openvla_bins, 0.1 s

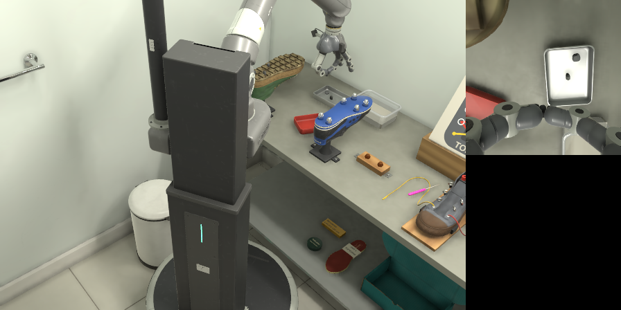R 373 -326 2002, -1 78 63, 82 -35 45, 1, tips 0 -13 158, 30 106 170, 0 11 160, -30 107 170. Base. Camera 1176, 1 -77 -64

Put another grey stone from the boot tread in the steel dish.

140 139 140 129 125 125 0 128 128 128 128 127 128 128 128 128 128 128 128 128 128 128
